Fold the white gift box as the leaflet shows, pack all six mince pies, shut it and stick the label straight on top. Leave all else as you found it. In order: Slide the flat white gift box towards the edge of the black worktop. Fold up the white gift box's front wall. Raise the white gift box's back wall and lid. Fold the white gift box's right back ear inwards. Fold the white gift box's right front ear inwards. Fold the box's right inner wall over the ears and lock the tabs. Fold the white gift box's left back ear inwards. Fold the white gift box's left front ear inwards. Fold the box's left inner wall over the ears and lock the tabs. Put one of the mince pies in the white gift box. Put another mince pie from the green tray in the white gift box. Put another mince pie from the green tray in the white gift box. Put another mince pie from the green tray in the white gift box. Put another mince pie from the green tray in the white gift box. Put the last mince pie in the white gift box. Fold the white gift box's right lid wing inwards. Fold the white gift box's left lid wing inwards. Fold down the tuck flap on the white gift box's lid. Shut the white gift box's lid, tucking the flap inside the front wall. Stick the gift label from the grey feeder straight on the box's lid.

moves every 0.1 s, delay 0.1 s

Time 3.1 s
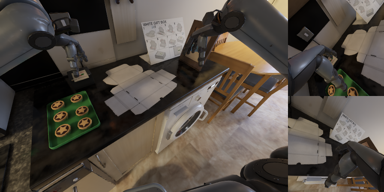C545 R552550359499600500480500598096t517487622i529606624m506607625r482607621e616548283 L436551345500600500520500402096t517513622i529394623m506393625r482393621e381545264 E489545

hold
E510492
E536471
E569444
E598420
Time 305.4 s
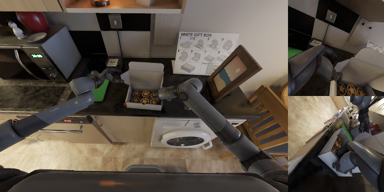C552 R526635346498594533401494511003t516539622i525559624m506559623r486543556e598606257 L465605368584551519521503402042t517482624i526424625m506424625r487460566e380578259 E501552

L492500512498511509500
L495500510499508507500
L497501508499507506500
L499501507499507506500
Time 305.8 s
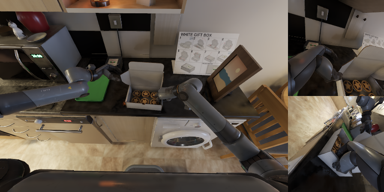C552 R526635346498594533401494511003t516539622i525559624m506559623r486543556e598606257 L462606371579561506505503400043t517483624i526423625m506423625r487460566e378554271 E501552

L498500509500507506500
L498501510500507507500e519458524
L497500511499507508500e520463521
L498501511499508508500e522469521
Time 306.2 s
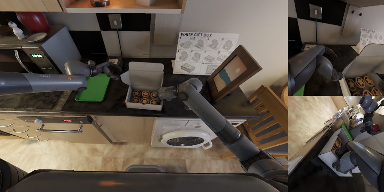C552 R526635346498594533401494511003t516539622i525559624m506559623r486543556e598606257 L461605373575566499495504400043t517483624i526423625m506423625r487460566e384536280 E501552

L500501516500509511500
L502500522502510514500
L508499523503511516500e532482525
L515500520503511515500e530489522
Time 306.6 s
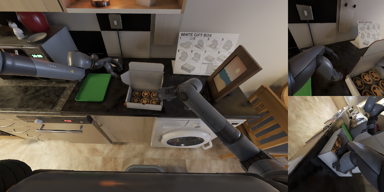C552 R526635346498594533401494511003t516539622i525559624m506559623r486543556e598606257 L460605380560580490479503402043t517483624i526423625m506423625r487460566e396524290 E501552

L516501514502509512500e523494516
L514501509502506508500
L508501505501503504500
hold
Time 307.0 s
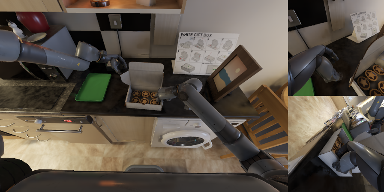C552 R526635346498594533401494511003t516539622i525559624m506559623r486543556e598606257 L466605385545588487468502405043t517483624i526423625m506423625r487460566e406520297 E501552

hold
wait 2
L501502503
L502503504
hold
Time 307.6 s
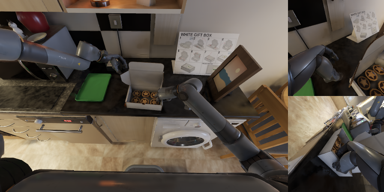C552 R526635346498594533401494511003t516539622i525559624m506559623r486543556e598606257 L466605385545588487467502405043t517483624i526423625m506423625r487460566e407520298 E501552

hold
hold
L505505488503500500500t500501500
L511507474507500499500i500499500m500499500
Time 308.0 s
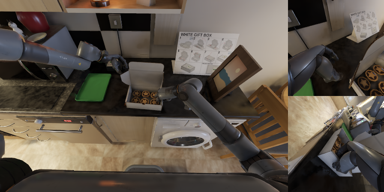C552 R526635346498594533401494511003t516539622i525559624m506559623r486543556e598606257 L466605385545588486467502406043t517483624i526423625m506423625r487460566e407520298 E501552

L516504471505503500500
L520501475502508500500t500496500i500503500m500503500
R502514500 L526500483499513498500i500502500m500503500
L526500490497514497500t502488498i500506499m500506498r500500498
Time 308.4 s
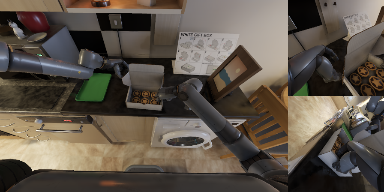C552 R527635346499594533401495511003t516539622i525559624m506559623r486543556e598606257 L472606375544589491464509407044t516483624i526423625m506422625r487460566e399523293 E501552

L520499497496510496500t504479495i499510498m500510497r500500497
L513499500496505494500t504481496r500500497
L509500502496501494500t504478494i499512498m500510498r500500497
L507501503497498494500t503479493i499513497m500508498r500500497
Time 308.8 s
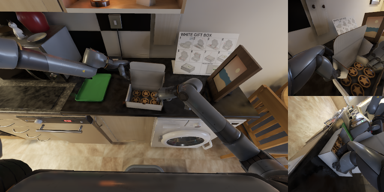C552 R527635346499594533401494511003t516539622i525559624m506559623r486543556e598606257 L481605370548586480449508414021t516469621i526430624m506433622r487460564e402523296 E501552

L507501503497495493500t503479492i499514496m500509497r500500497
L505501503497492493500t501484494i499514496m500507498r500500497
L504501504497491494500t500490497i499509499m500504500
L503501504497491494500t500491497i499508498m500503500r500499498
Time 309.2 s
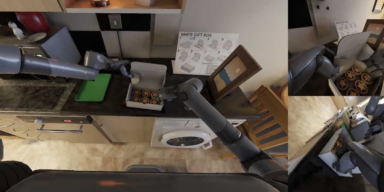C552 R527635346498594533401494511003t516539622i525558624m506559623r486543556e598606257 L483605370557580480456509411001t518458619i525439622m506442620r487460560e399527295 E501552

L502501504497491494500t501486494i499509497m500505499r500499498
L502502503498491495500t501485493i499509497m500505498
L502502504499492496500t501482492i499512496m500508497r500499499
L502501504499492496500t501482493m500509497r500499499
